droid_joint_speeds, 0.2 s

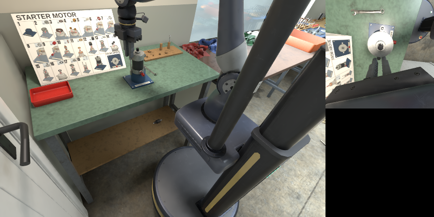R joints -34 29 80 0 71 98, 442 257 1006, 0 -1 -100, -90 -43 0, 14. Torso joints 481. Base. Camera -227 519 1353, 59 -43 -69, -51 -85 9

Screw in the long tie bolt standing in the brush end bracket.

[0.01, 0.04, -0.06, 0.00, 0.03, 1.49, 0.94, 0.000, 0.000, 0.000, 0.00]
